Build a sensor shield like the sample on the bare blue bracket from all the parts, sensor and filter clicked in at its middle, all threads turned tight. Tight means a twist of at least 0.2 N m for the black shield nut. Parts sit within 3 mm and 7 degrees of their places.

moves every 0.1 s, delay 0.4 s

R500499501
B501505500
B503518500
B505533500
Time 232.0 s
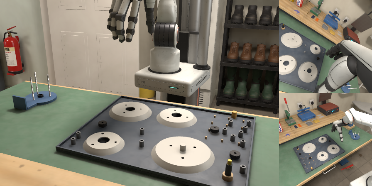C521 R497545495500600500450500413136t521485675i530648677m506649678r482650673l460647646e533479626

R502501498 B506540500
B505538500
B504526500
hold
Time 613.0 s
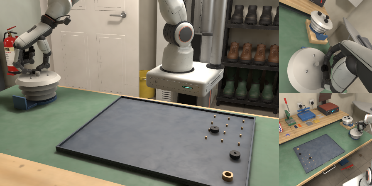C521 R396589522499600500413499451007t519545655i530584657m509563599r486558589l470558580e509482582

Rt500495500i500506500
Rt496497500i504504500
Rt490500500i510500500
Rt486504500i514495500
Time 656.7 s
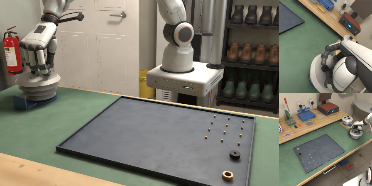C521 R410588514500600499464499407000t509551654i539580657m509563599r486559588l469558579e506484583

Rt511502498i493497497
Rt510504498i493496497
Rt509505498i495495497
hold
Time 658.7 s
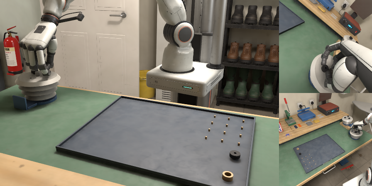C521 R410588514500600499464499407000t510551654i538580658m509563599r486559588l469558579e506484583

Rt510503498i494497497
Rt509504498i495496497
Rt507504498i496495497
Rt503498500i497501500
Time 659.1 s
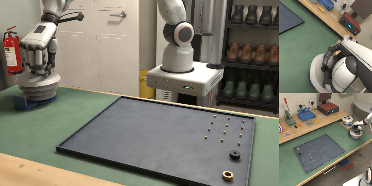C521 R410588514500600500464499407005t516547654i532584658m509563599r486559588l469558579e506484583

Rt502495500i499504500
Rt501495500i501505500
Rt496497500i505503500
Rt489501500i510499500
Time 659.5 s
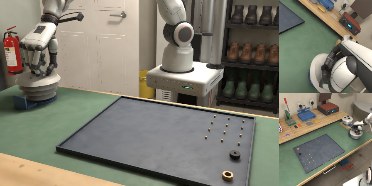C521 R410588515500600499464499407008t523545654i525586657m509563599r486559588l469558579e505484583

Rt485505500i514494500
Rt486507500i511493500
Rt493507499i505493499
Rt501508499i499493498
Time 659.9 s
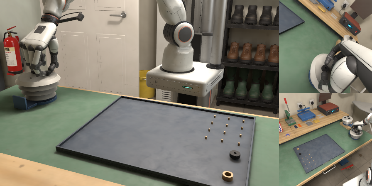C521 R410588514500600499464499407014t519540654i530590658m509563599r486559588l469558579e506484583

Rt506508499i496492498
Rt507506500i496494499
Rt505503500i496496499
Rt506502499i496497498
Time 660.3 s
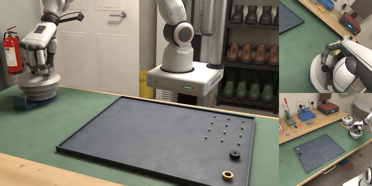C521 R410588514500600499464499407002t507549653i540581657m509563599r486559588l469558579e506484583

Rt507501498i495498497
Rt508501498i494498497
R501500501t509501498i493498497
Rt510502499i493497498
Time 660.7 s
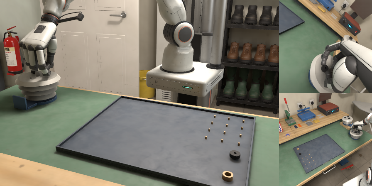C521 R410588514500600499464499407000t510551654i538580658m509563599r486559588l469558579e506484583

Rt510503499i494496498
Rt508504498i495495498
Rt505499500i497500500
Rt503497499i499503499
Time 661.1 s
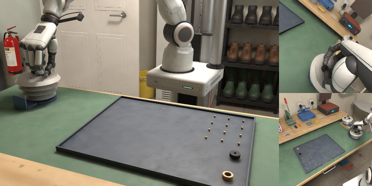C521 R410588514500600500464499407006t517546654i531584657m509563599r486559588l469558579e506484583

Rt502495500i500505499
Rt498497500i502503499
Rt491499500i508500500
Rt486504500i513496500
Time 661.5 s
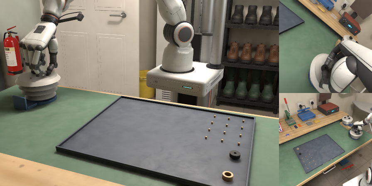C521 R410588515500600499464499407010t523543654i525587658m509563599r486559588l469558579e505484583

Rt485507500i514493500
Rt491508500i508494500
Rt498507499i501493499
Rt504507499i496493498
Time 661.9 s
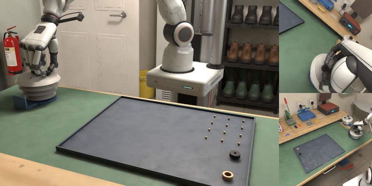C521 R410588515500600499464499407013t516541654i533588657m509563599r486559588l469558579e506484583

Rt506507499i495493498
Rt505504500
Rt505503499i496496498
Rt506502499i495497498
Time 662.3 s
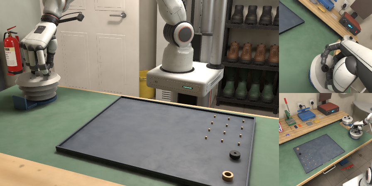C521 R410588514500600499464499407000t508550653i540580657m509563599r486559588l469558579e506484583

Rt508501498i494497497
Rt510501498i494498497
Rt511502498i494497497
Rt511503498i494496497
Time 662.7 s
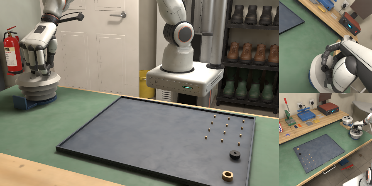C521 R410588514500600499464499407000t510550654i537581657m509563599r486559588l469558579e506484583

Rt509504498i494495498
Rt507505498
Rt503498500i498501500
Rt502495500i500504500
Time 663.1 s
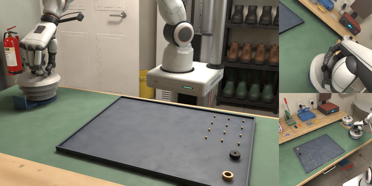C521 R410588515500600500464499407007t519546654i530585657m509563599r486559588l469558579e505484583

Rt500495500i501504500
Rt495498500i506502500
Rt488502500i512498500
Rt484506500i514494500
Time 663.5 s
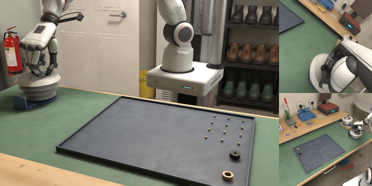C521 R410588515500600499464499407011t524543654i525588658m509563599r486559588l469558579e505484583

Rt488508499i510493499
Rt495507500i503493499
Rt502507499i498493498
Rt506508499i496492498
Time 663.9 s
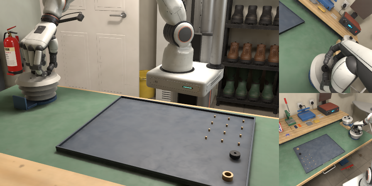C521 R410588515500600499464499407011t513543654i537587658m509563599r486559588l469558579e506484583

Rt506505499i496494498
Ri496496498
Rt506502499i495497498
Rt508502498i494497497
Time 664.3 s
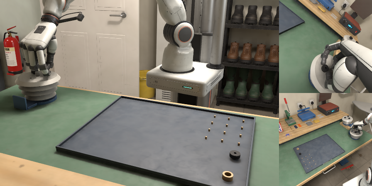C521 R410588514500600499464499407000t509551654i540580657m509563599r486559588l469558579e506484583

Rt509501498i493497497
Rt510502498i493497497
Rt509503498i493496497
Rt509504498i494496497
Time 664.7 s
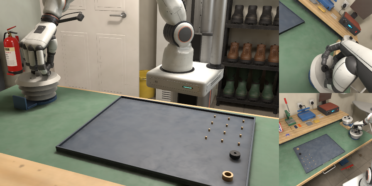C521 R410588514500600499464499407002t512549654i537582658m509563599r486559588l469558579e506484583

Rt507504498
Rt504499500i498500500
Rt502496500i499503500
Rt501495500i500504500
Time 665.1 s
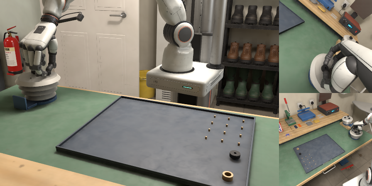C521 R410588515500600500464500407007t520546654i527585658m509563599r486559588l469558579e505484583

Rt497496500i503503500
Rt490500500i509500500
Rt485504500i514496500
Rt486507500i513493500
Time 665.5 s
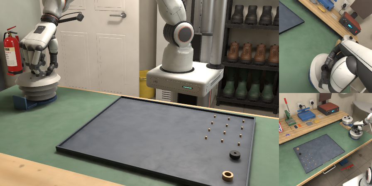C521 R410588515500600499464499407012t524542654i525588657m509563599r486559588l469558579e506484583

Rt492507499i506493499
Rt500508499i500493498
Rt505508499i496493498
Rt506507499i496493498
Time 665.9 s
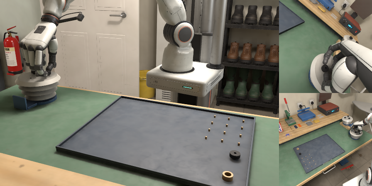C521 R410588515500600499464499407009t510544654i539586658m509563599r486559588l469558579e506484583

Rt505503500i496495499
Rt505502499i496497498
Rt507501499i495497498
Rt508501498i494498497
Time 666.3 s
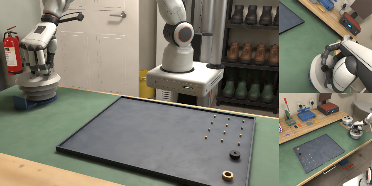C521 R410588514500600499464499407000t510552654i539580657m509563599r486559588l469558579e506484583

Rt509501498i493498497
Rt510502498i493497497
Rt510503498i494496497
Rt508504498i495496498
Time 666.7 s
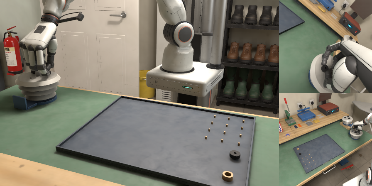C521 R410588514500600500464499407002t513549654i536582658m509563599r486559588l469558579e506484583

Rt506505498
Rt502497500i498502500
Rt502495500i500505500
Rt500495500i502504500
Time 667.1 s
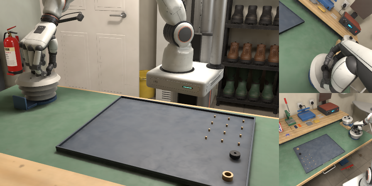C521 R410588515500600500464500407007t522545654i527585657m509563599r486559588l469558579e505484583

Rt493498500i507502500
Rt487503500i512497500
Rt484507500i514494500
Rt489507500i509493500
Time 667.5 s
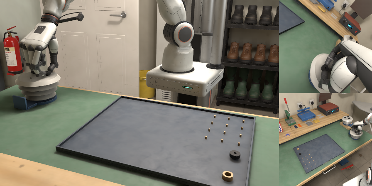C521 R410588515500600499464499407014t524541654i526589657m509563599r486559588l469558579e506484583

Rt497507500i503493499
Rt503507499i497493498
Rt506508499i495492498
Rt506504499i496495498
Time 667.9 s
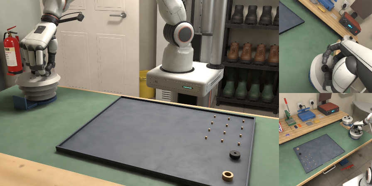C521 R410588515500600499465499407006t507546654i541584658m509563599r486559588l469558579e506484583

Ri496496498
Rt506502499i495497498
Rt507501499i494498498
Rt509501498i494498497
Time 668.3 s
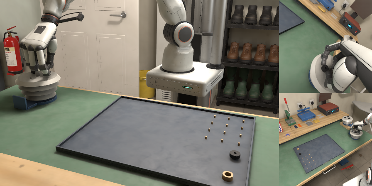C521 R410588514500600499464499407000t510552654i539579657m509563599r486559588l469558579e506484583

Rt510501498i494497497
Rt510502498i494497497
Rt509504498i494496497
Rt508505498
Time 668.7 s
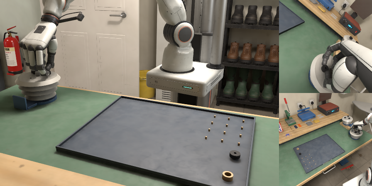C521 R410588514500600499464499407003t514548654i534583658m509563599r486559588l469558579e506484583

Rt504498500i497501500
Rt502496500i499504500
Rt500495500i500504500
Rt496497500i505502500
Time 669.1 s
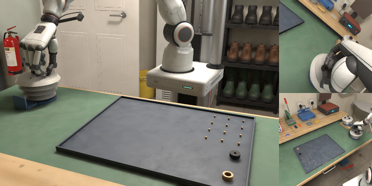C521 R410588515500600500464499407008t522545654i526586657m509563599r486559588l469558579e505484583

Rt490501500i511499500
Rt485505500i514495500
Rt486507500i511493500
Rt493507500i505493499
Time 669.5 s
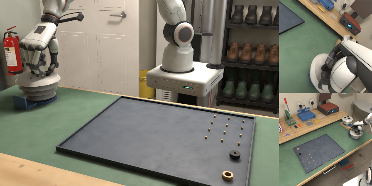C521 R410588515500600499464499407015t523540654i526590657m509563599r486559588l469558579e506484583

Rt501508499i499493498
Rt506508499i496492498
Rt507506499i496494498
Rt505503499i496495498
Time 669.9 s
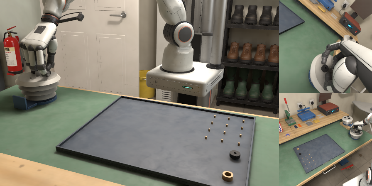C521 R410588515500600499464499407005t506547654i541583657m509563599r486559588l469558579e506484583

R501500501t505502499i495496498
Rt507502499i495497498
Rt509501499i494498498
Rt510501498i493498497
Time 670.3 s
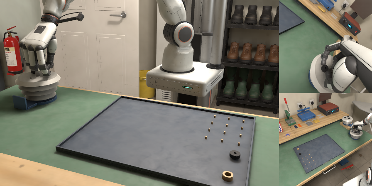C521 R410588514500600499464499407000t510551654i539580657m509563599r486559588l469558579e506484583

Rt511502498i493497497
Rt510503498i494496497
Rt509504498i496495497
Rt504499500i496500500
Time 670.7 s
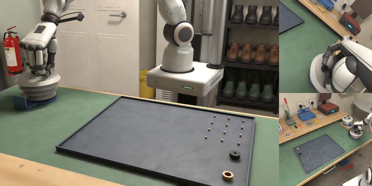C521 R410588514500600499464499407005t515547654i533584658m509563599r486559588l469558579e506484583

Rt502497500i498502500
Rt501495500i500504500
Rt498496500i503503499
Rt492499500i508500499
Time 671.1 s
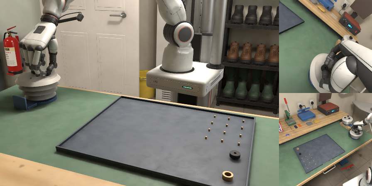C521 R410588515500600499464499407009t523545654i526586657m509563599r486559588l469558579e505484583

Rt486504500i513496500
Rt485507500i513493500
Rt491507500i508493500
Rt498507499i501493499
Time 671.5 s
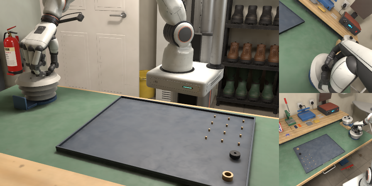C521 R410588515500600499464499407015t521540654i528590657m509563599r486559588l469558579e506484583

Rt504508499i497493499
Rt505508499i495493498
Rt506504499i496495498
Ri496496498
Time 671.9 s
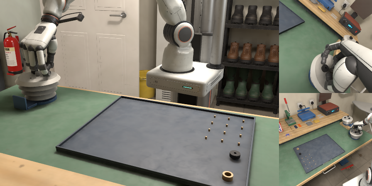C521 R410588515500600499464499407003t507548654i541582657m509563599r486559588l469558579e506484583

Rt507501499i495497498
Rt508501498i494497497
Rt509501498i493497497
Rt509502498i493497497
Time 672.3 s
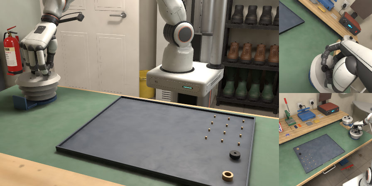C521 R410588514500600499464499407000t510551654i539580658m509563599r486559588l469558579e506484583

Rt509503498i493496497
Rt509504498i495495497
hold
Rt503498500i498501499
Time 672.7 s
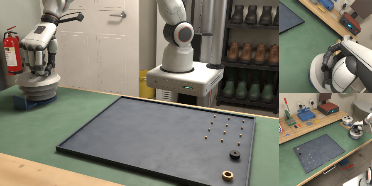C521 R410588514500600500464500407006t517546654i532584658m509563599r486559588l469558579e505484583

Rt501495500i499504499
Rt500495500i501504500
Rt494497500i506502500
Rt488502500i512498500
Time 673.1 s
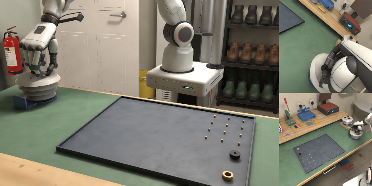C521 R410588515500600500464499407008t524545654i525586657m509563599r486559588l469558579e505484583

Rt484506500i514494500
Rt488508500i510493500
Rt495507500i503494500
Rt502507499i498493498
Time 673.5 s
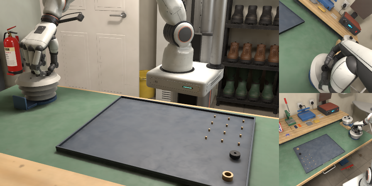C521 R410588515500600499464499407014t518541654i532589657m509563599r486559588l469558579e506484583

Rt506507499i496493498
Rt506505499i496494498
Rt505503499i496496498
Rt505502499i495497498
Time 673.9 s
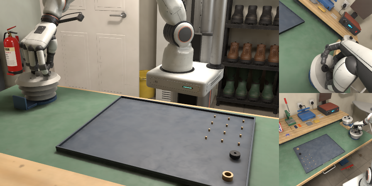C521 R410588515500600499464499407001t508550654i540581657m509563599r486559588l469558579e506484583

Rt507501499i494498498
Rt509501499i494498498
Rt510501498i494497497
Rt510502498i494497497
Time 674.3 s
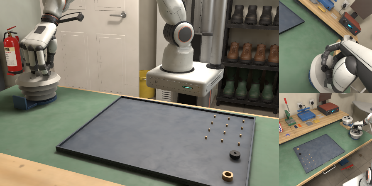C521 R410588514500600499464499407000t510551654i538580657m509563599r486559588l469558579e506484583

Rt509503498i494496497
Rt508504498
Rt504498500i497500500
Rt502496500i498503500
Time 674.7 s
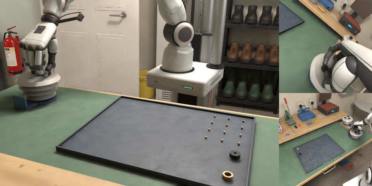C521 R410588515500600500464499407006t518546654i531585658m509563599r486559588l469558579e505484583

Rt501495500i500504500
Rt497496500i504503499
Rt490500500i509500500
Rt485505500i513496500
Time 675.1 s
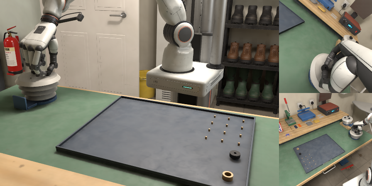C521 R410588515500600499464499407010t524543654i525587658m509563599r486559588l469558579e505484583

Rt485508500i512494500
Rt493507500i507493500
Rt500507500i501493499
Rt505507499i496492498
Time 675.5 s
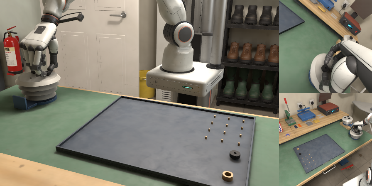C521 R410588515500600499464499407012t514542654i534588658m509563599r486559588l469558579e506484583

Rt505507499i495493498
Rt505503499i496495498
Rt506502499i496497498
Rt507501498i495497497
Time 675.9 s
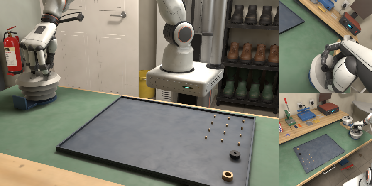C521 R410588515500600499464499407000t509551654i540580657m509563599r486559588l469558579e506484583

Rt508501498i494498497
Rt509501498i493498497
Rt510502498i493497497
Rt510503498i494496497
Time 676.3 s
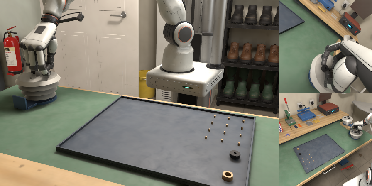C521 R410588514500600499464499407001t512550654i537581658m509563599r486559588l469558579e506484583

Rt508504498i495495497
Rt506505498i497495498
Rt503498500i498502500
Rt502495500i500504500
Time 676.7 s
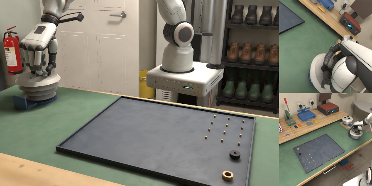C521 R410588515500600500464499407007t519545654i529585657m509563599r486559588l469558579e505484583

Rt499496500i502504500
Rt493498500i507501500
R501499500t487503500i512497500
Rt485506500i514494500
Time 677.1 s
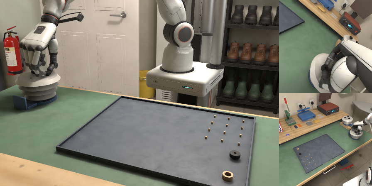C521 R410588515500600499464499407011t524543654i525588658m509563599r486559588l469558579e505484583

Rt489507500i509493500
Rt497507500i503493499
Rt503508499i497493498
Rt506508499i495493498
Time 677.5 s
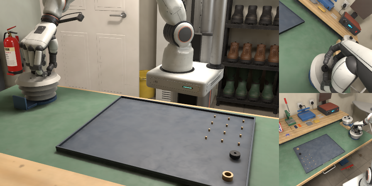C521 R410588514500600499464499407010t512543654i537587658m509563599r486559588l469558579e506484583

Rt506505499
Rt505503499i496496498
Rt506502498i495496497
Rt507502498i494497497
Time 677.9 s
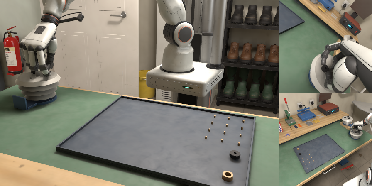C521 R410588514500600499464499407000t509551654i539580657m509563599r486559588l469558579e506484583

Rt510501498i494498497
Rt511502498i494497497
Rt511503498i494496497
Rt509504498i494495497
